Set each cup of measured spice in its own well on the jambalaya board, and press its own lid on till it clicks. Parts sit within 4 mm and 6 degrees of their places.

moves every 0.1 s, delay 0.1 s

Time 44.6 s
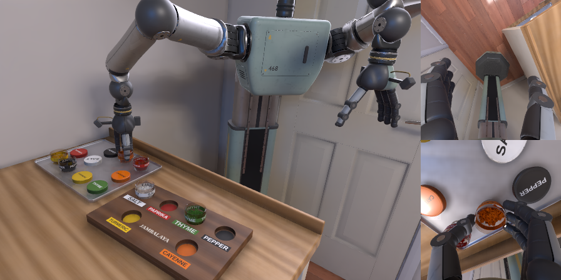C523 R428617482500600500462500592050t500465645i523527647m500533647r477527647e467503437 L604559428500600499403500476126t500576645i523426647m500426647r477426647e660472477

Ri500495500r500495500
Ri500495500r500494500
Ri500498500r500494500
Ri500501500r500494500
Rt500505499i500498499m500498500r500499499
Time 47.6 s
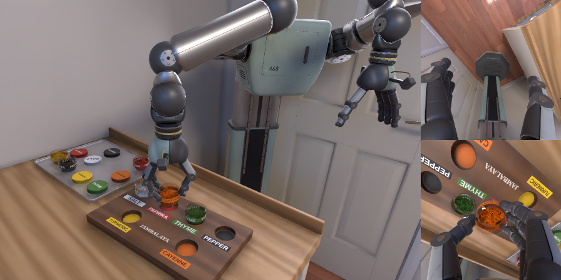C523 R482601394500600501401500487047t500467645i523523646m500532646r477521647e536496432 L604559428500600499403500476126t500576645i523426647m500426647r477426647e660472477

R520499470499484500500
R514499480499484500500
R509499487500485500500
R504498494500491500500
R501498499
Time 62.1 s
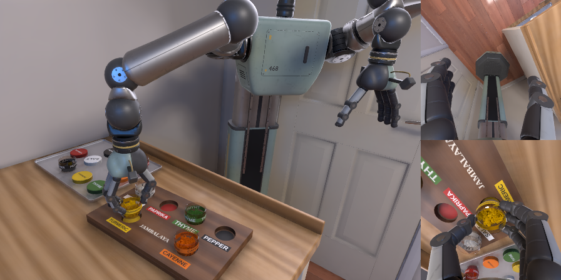C523 R455611398500600500411500454047t500467645i523523646m500532646r477521647e513502426 L604559428500600499403500476126t500576645i523426647m500426647r477426647e660472477

R501508502
R500507502e497504499
R500505501e497501500
R501502501
hold
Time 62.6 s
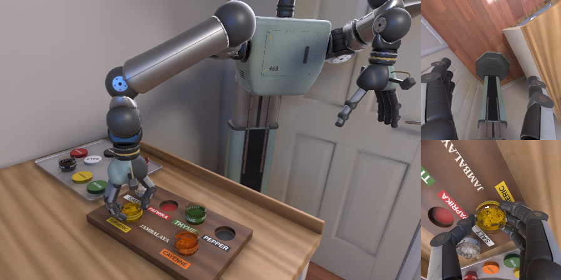C523 R455615398500600500411500454047t500467645i523523646m500532646r477521646e512504426 L604559428500600499403500476126t500576645i523426647m500426647r477426647e660472477

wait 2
Rt500506499i500497499m500497499r500497499
Rt500501500i500500501m500500501r500500501
Rt500499500i500501500m500501500r500501500
Ri500501500m500501500r500501500
Rt500499500m500501500
Rt500499500i500501500m500501500r500501500
R500498501t500495500i500506500m500505500r500506500
Rt500490500i500515500m500508500r500514500
R501497501t500489500i500518500m500510500r500519500
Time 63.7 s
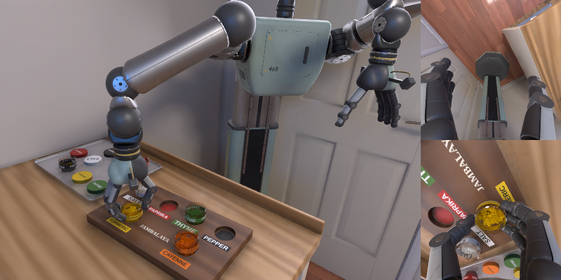C523 R455615398500600500411500454055t500463645i523527647m500535647r477525647e512504426 L604559428500600499403500476126t500576645i523426647m500426647r477426647e660472477

R501496502t500493500i500513500m500507500r500515500
R501492502t500497500i500506500m500503500r500508500
R501487501t500501500
R501482501m500499500
R499479503
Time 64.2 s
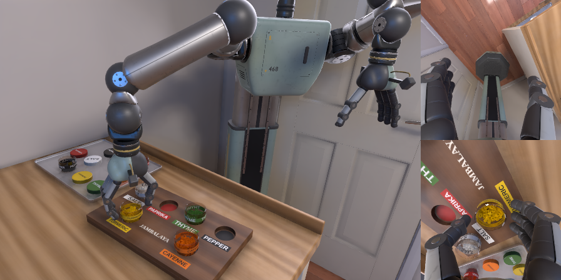C523 R455611398500600500411500454070t500455645i523541647m500543647r477541647e513501427 L604559428500600499403500476126t500576645i523426647m500426647r477426647e660472477

R494477508
R487478514
R475484523
R466491532
R462497536e472500500
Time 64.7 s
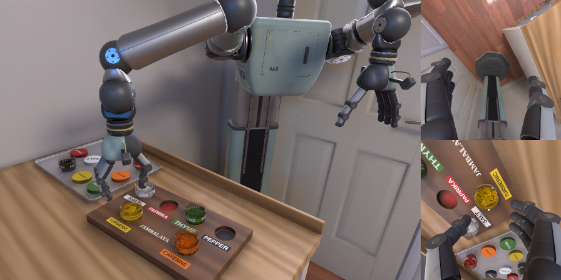C523 R445601408500600499411500454068t500456645i523541647m500542647r477541647e508497428 L604559428500600499403500476126t500576645i523426647m500426647r477426647e660472477

R461500536e470503500
R461501536e467505501
R462501536e466506503
R462500536e465506505
R462500536e465507506
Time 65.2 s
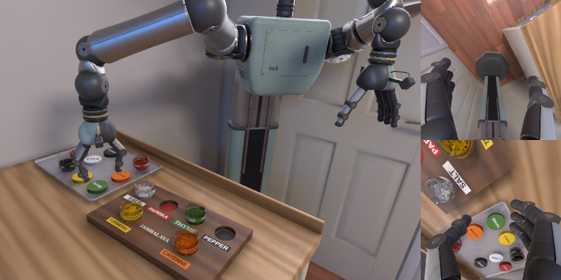C523 R425601425501600499411500454068t500456645i523541647m500542647r477541647e490498429 L604559428500600499403500476126t500576645i523426647m500426647r477426647e660472477

R462501535e464507508
R461501536e462507511
R461501536e461506514
R462500536
R463501535
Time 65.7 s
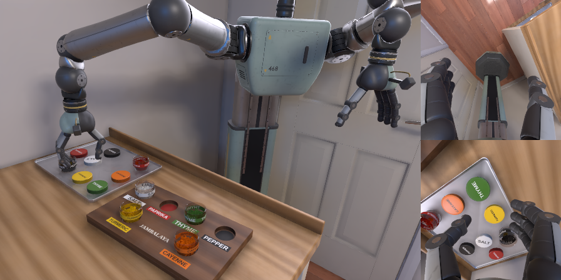C523 R402602446501600499411500454068t500456645i523541647m500542647r477541647e468502436 L604559428500600499403500476126t500576645i523426647m500426647r477426647e660472477

R464501534501500501500
R468500530
R475500524
R482500518
R488499512
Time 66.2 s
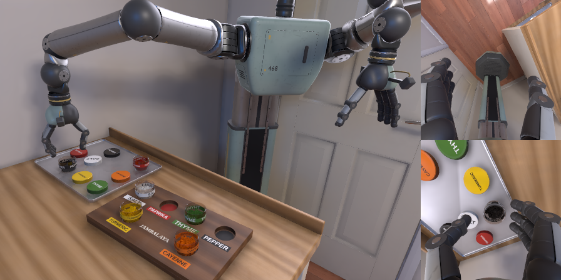C523 R387603459500600500411500454068t500456645i523541647m500542647r477541647e453506446 L604559428500600499403500476126t500576645i523426647m500426647r477426647e660472477

R495499506
R499499503
hold
hold
R501509501
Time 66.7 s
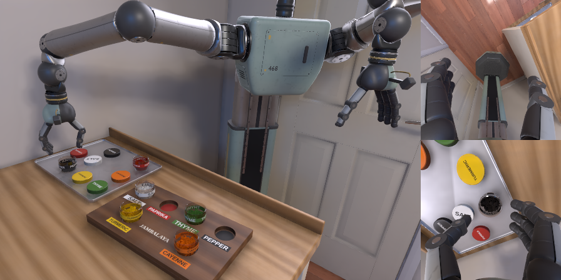C523 R385603461500600500411500454068t500456645i523541647m500542647r477541647e452506447 L604559428500600499403500476126t500576645i523426647m500426647r477426647e660472477

R501520501
R501526502
R501525501
R501519501e496506503
R501511501e497503502
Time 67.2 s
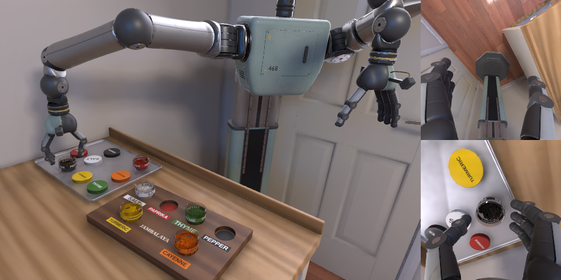C523 R385615461500600500411500454068t500456645i523541647m500542647r477541647e450511448 L604559428500600499403500476126t500576645i523426647m500426647r477426647e660472477

R501505501
hold
hold
hold
Rt500502500i500498500m500498500r500498500
Rt500505500i500495500m500495500r500495500
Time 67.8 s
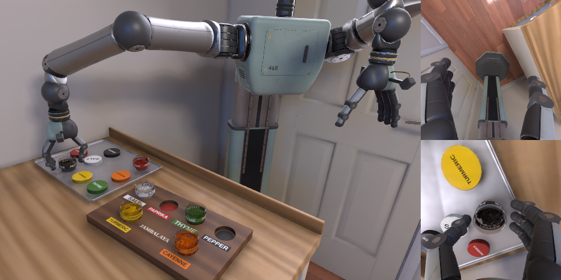C523 R385617461500600500411500454068t500456645i523541647m500542647r477541647e449512448 L604559428500600499403500476126t500576645i523426647m500426647r477426647e660472477

hold
Rt500505500i500495500m500495500r500495500
Rt500505500i500495500m500495500r500495500
Rt500505500i500495500m500495500r500495500
Rt500505500i500495500m500495500r500495500
